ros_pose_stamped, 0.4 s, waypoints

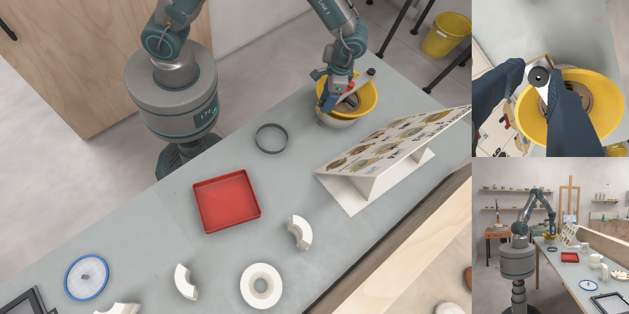R 536 195 148, 0 0 -100, -50 87 0, 36. Base. Camera 640 -478 928, -26 36 -90, 81 58 0
pose: {position: {x: 0.5364, y: 0.1953, z: 0.1481}, orientation: {x: 0.256, y: -0.967, z: 0.000, w: 0.002}}
gripper: {position: 0.0359}
base: {forward: 0.0000, left: 0.0000, turn_left: 0.000}

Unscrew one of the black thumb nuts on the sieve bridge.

pose: {position: {x: 0.5516, y: 0.1959, z: 0.1480}, orientation: {x: -0.224, y: -0.975, z: -0.001, w: 0.001}}
base: {forward: 0.0004, left: 0.0009, turn_left: 0.000}
